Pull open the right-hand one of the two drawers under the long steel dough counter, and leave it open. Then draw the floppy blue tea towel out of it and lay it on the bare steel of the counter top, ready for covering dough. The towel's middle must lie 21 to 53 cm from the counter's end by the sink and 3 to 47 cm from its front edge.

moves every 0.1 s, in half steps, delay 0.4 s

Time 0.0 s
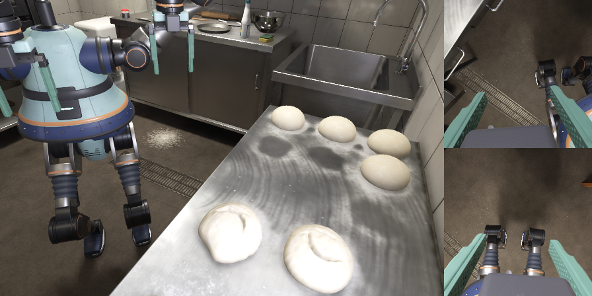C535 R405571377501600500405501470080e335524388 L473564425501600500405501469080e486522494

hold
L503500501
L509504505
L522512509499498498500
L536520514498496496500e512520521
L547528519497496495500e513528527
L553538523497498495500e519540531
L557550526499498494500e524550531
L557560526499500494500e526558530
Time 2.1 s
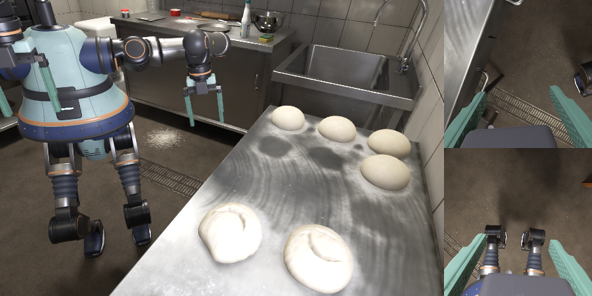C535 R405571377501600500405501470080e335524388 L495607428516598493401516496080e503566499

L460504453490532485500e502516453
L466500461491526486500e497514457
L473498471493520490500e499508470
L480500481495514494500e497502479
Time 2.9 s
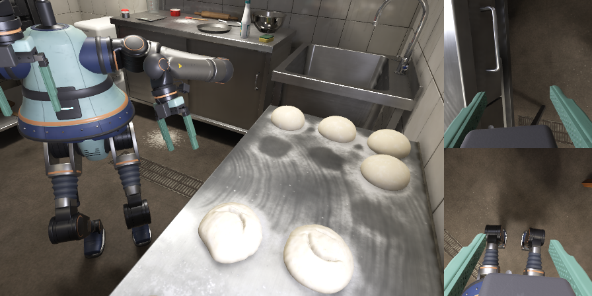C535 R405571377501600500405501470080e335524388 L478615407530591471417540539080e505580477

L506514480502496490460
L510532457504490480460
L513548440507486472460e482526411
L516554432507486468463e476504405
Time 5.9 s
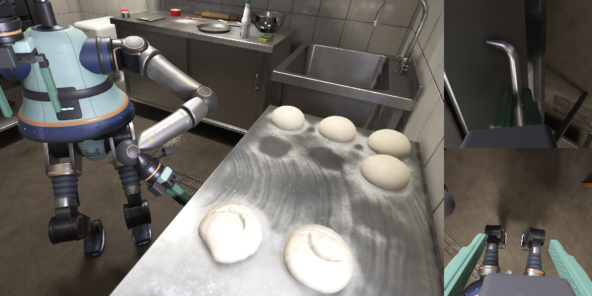C535 R405571377501600500405501470080e335524388 L489647379569571487435569533010e491592442

L404500549508502516500e481466460
L402500550508502516500e475468457
L402500550506502517500e469464455
L400500550506502517500e461464452
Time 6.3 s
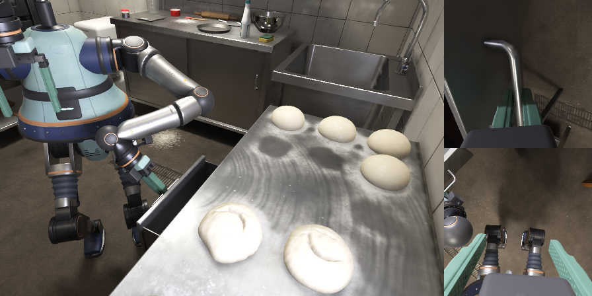C535 R405571377501600500405501470080e335525388 L466647390559580490428559537010e489591439

L402500550506502517500e457462452
L402500550506502517500e447460450
L408498549508502516500e444458454
L422498542507502514500e455476466
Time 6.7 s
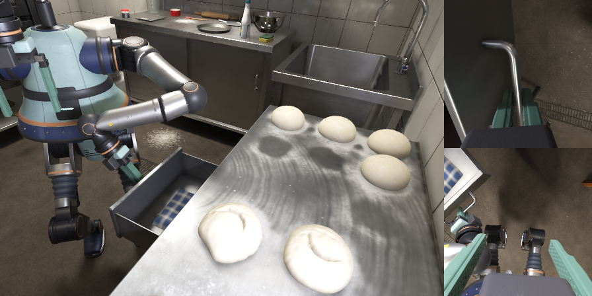C535 R405571377501600500405501470080e335524388 L446647401550586492422549539010e484584429

L443498530504502509500
L468498517503502505500
hold
L499498503501500502500
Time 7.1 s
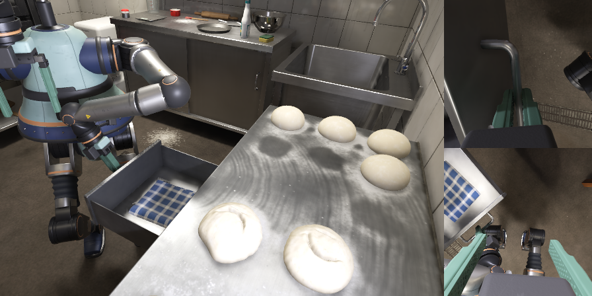C535 R405571377501600500405501470080e335525388 L428647410541591495418539542010e473575419

hold
hold
L498498501501500502516
hold
L500498500
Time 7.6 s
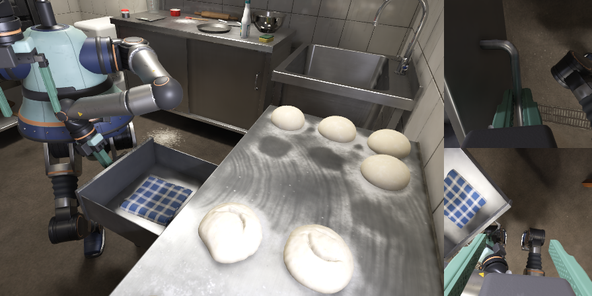C535 R405571377501600500405501470080e335524388 L420648414537593497417535543010e468575416

hold
L501496497
L491476500e489466492
Re500500500 L484450499500496500500e484444490
L489426496497482504500e498438501
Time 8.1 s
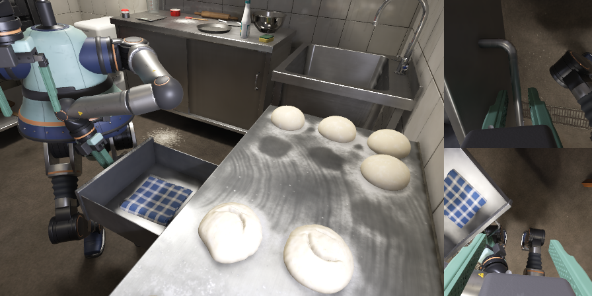C535 R405571377501600500405501470080e335524388 L420647414536593497416534543026e468575416

L499410494495468507506e514422515
L510408489493456508500e531424527
L516414483491448509511e539446535
L527436478490444511500e549470541
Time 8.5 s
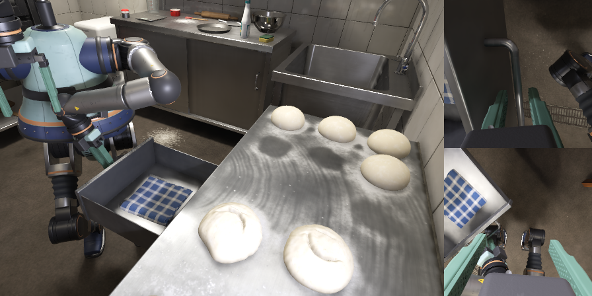C535 R405571377501600500405501470080e335524388 L419644414536593497416534543026e466569415

L539462475490442511510e552488544
L548486470490442511500e556502546
L551502467490444511511e551510546
L552508466490444511500
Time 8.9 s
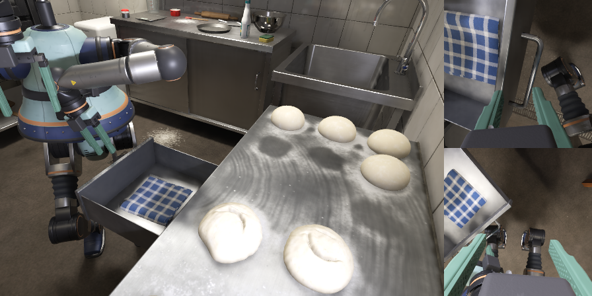C535 R405571377501600500405501470080e335524388 L420623412530595502405530513038e472555420

L552508464490442511511
L553508463490442511500
L550510465490444511505
L547520468490444511500
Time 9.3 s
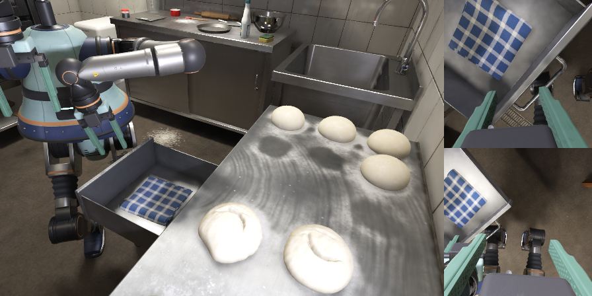C535 R405571377501600500405501470080e335524388 L430618405519598506407520469057e484554430

L541530474492448511500
L531534481493458508500
L518528487494470505500
L510516493497484504500
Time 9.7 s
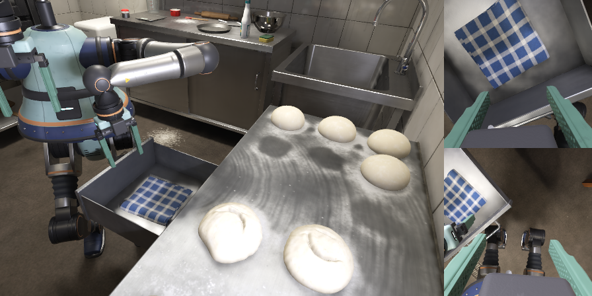C535 R405571377501600500405501470080e335524388 L440620399509599505424511436072e492558440

L504506498
hold
hold
L504520489499498498500
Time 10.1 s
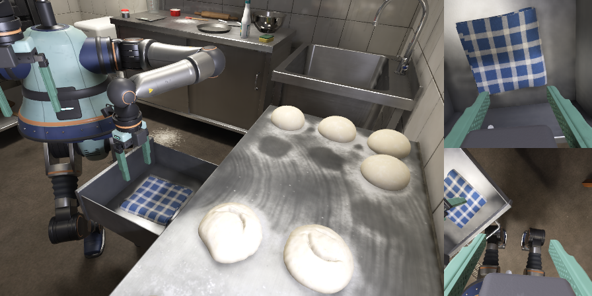C535 R405571377501600500405501470080e335524388 L448627393500600501453501412072e496563445

L508544476499496498500e493508486
L512564465500494500500
L514572460498494501500
L515580462498494501500
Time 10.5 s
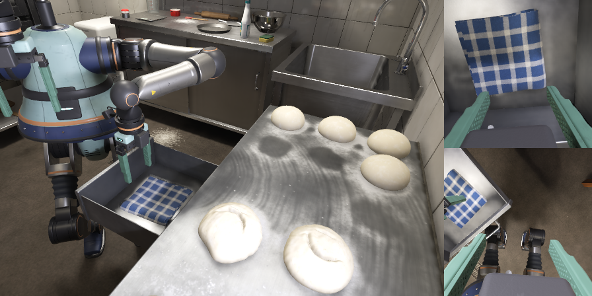C535 R405571377501600500405501470080e335524388 L449627393500600500455500411072e497563446

L515578466500494500500
L510564480500496500500
L503548492
L500536500
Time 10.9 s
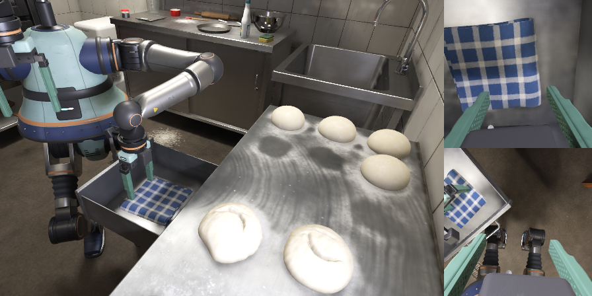C535 R405571377501600500405501470080e335525388 L451640387500600500458500409072e495568442

L500526500
L500514500
L500510500
hold
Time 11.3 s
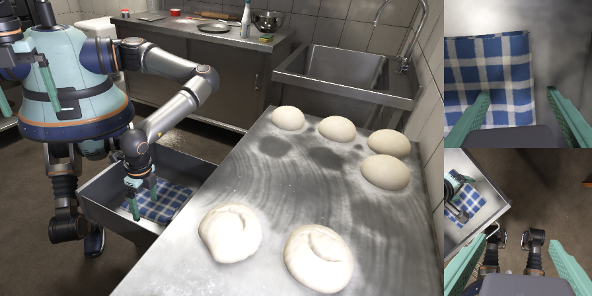C535 R405571377501600500405501470080e335525388 L453654382500600501461501408072e492575438

hold
L502508504498500501489
L503508507498500501479
L504508509
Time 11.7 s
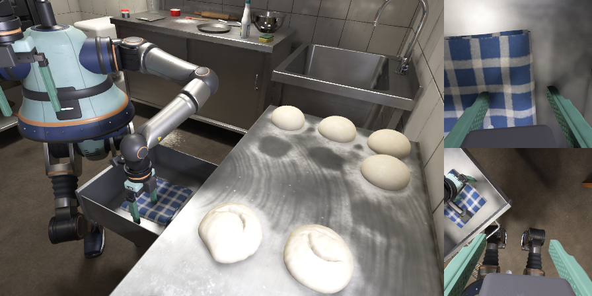C535 R405571377501600499405501470080e335525388 L453656382500600501461501408073e492576438

L503506507496500502478
L503506507
L504508509498500501490
L505508511500500500490
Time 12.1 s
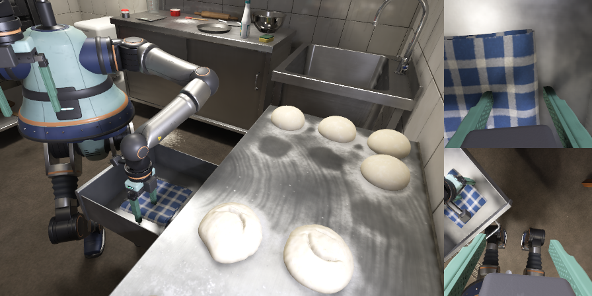C535 R405571377501600500405501470080e335525388 L453656383501600501461501408059e492576438

L503508512501500502490
L503508512499500503490
L504508509498500501490
L505508511500500500490
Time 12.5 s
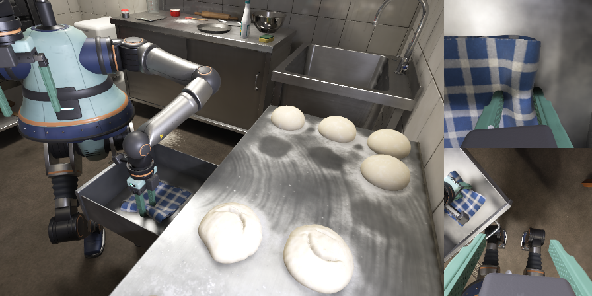C535 R404571377501600500405501470080e335525388 L454656384501600500461500408033e493576440

L505508511500500500491e502496504
L504508513500500500493
L504508513502500499495
L503506510503500501500
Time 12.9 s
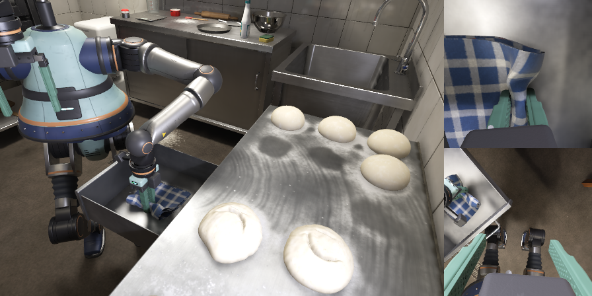C535 R405571377501600500405501470080e335525388 L455656386500600500461500408015e494576442

L503500505
L503478505
L502448504
L500418500500500500490
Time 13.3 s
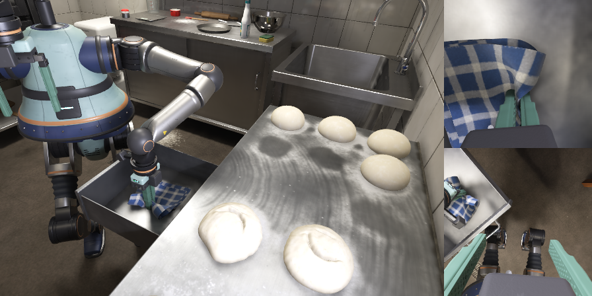C535 R405571377501600500405501470080e335524388 L455656388500600499460500408005e495574443

L500402500
L501396502e502454508
Re501502502 L505396502e503452510
L511396504
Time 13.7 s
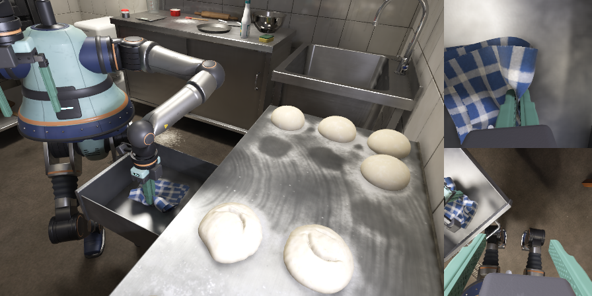C535 R405571377501600500405501470080e335524388 L456649388500600500461500408004e496572445

L515396504499502498500
L522402505
L529400504
L534402506501500497500
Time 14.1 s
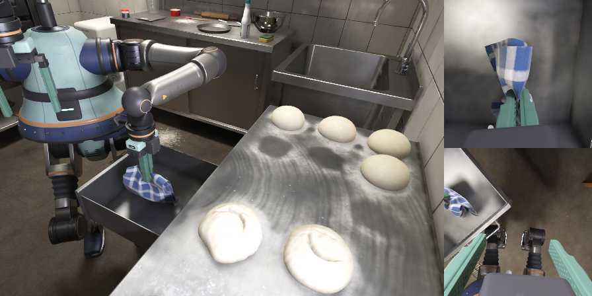C535 R405570377501600500405501470080e335525388 L457626388500600500461500408004e497564447

L537404507498502496500e496460515
L537408507498502496500
L537412507
L529428506501502497500e493468508
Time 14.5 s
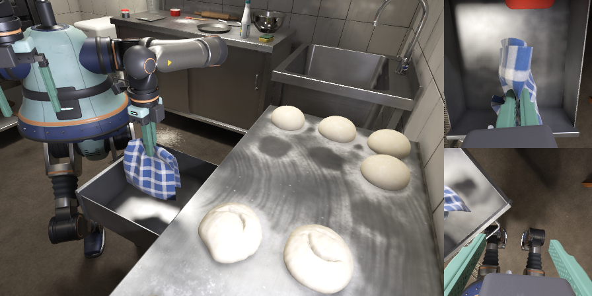C535 R405571377501600500405501470080e335524388 L462604390501600499460500408004e498556450

L521448503e491466509
L510474502499500498500e495478507
hold
hold
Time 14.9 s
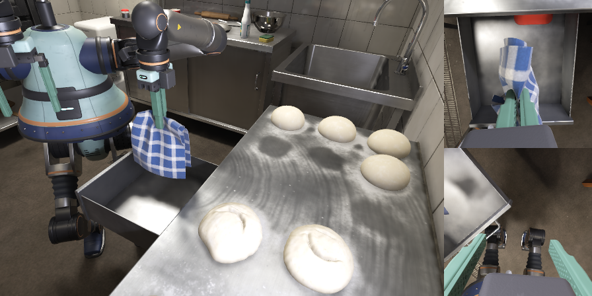C535 R405571377501600500405501470080e335524388 L470585391502600498459499409004e497549453

hold
hold
hold
hold
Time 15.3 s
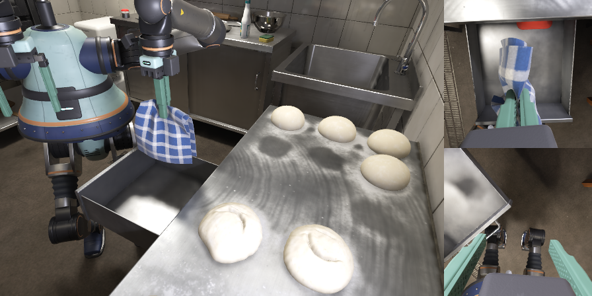C535 R405571377501600500405501470080e335524388 L472580392504600498459500409004e496544455

L531500490498502496500e498490505
L563500479497502493500e499488507
L587498469496502491500e499496503
L601500465495502489500
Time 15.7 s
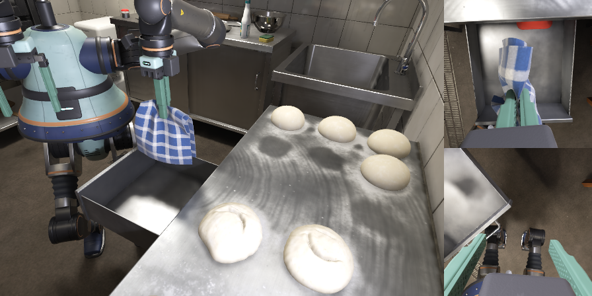C535 R405571377501600500405501470080e335524388 L472580392504600498459500409004e496544455

L607500464492502488500
L609500463492502488500
L611500462494504487500
L609502463494504487500
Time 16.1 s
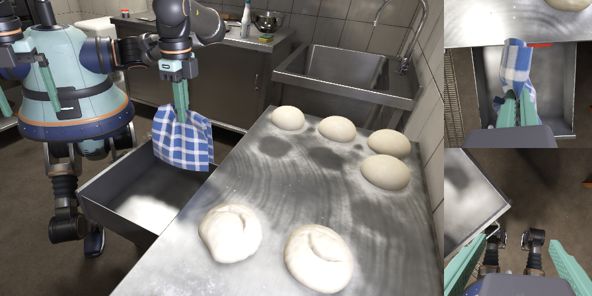C535 R405571377501600500405501470080e335524388 L486580387508600496458500409004e496543455

L609510472489502490500e498506486
L606520485483502493500e509512505
L592536502478500500500e525532534
L576550519472500507500
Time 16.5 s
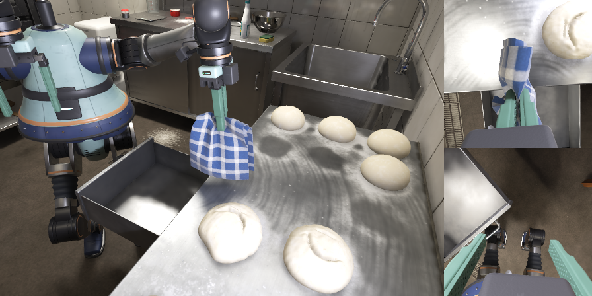C535 R405571377501600500405501470080e335524388 L509580379516598492456500410004e495544452

L560558533469500513500
L545558543469500515500
L537554544472500516500
L532548544473502518500
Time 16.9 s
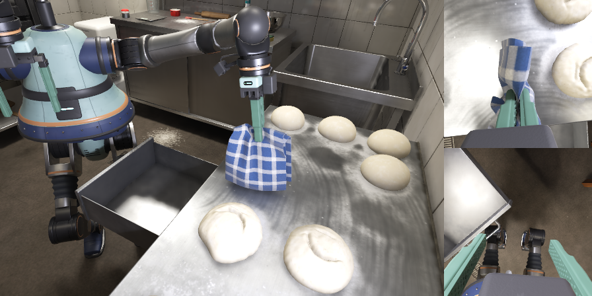C535 R405571377501600500405501470080e335524388 L530586378518596480455489411004e496548453

L529542542473502518500
L526538541477502516500
L524536541477502516500
L524536544477502516500
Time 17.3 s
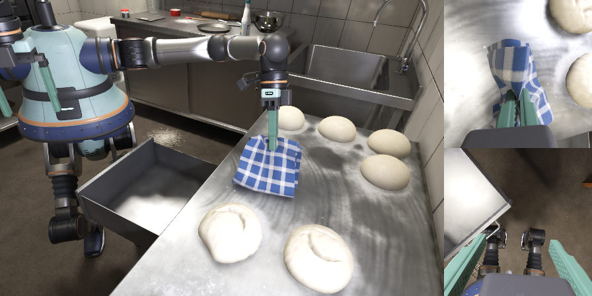C535 R405571377501600500405501470080e335524388 L540598386507591459457466416004e504559471

L524534546477502516500
L523532542477504516500
L520528537480502514500
L517522530486502511500
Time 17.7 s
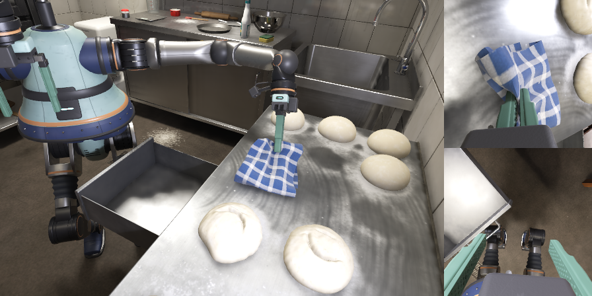C535 R405571377501600500405501470080e335524388 L545607396496582443461446425004e505566485

L509512518492500506500
hold
hold
hold
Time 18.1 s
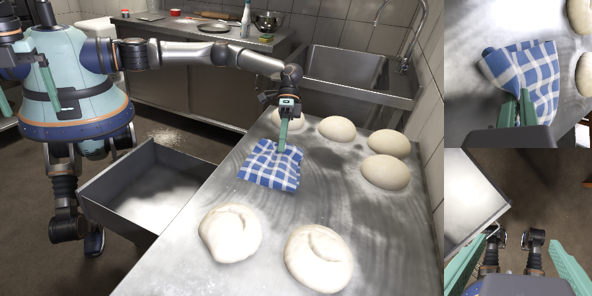C535 R405571377501600500405501470080e335524388 L549613404487572432466433435004e504570492

L500500500500502500526
hold
hold
hold
hold
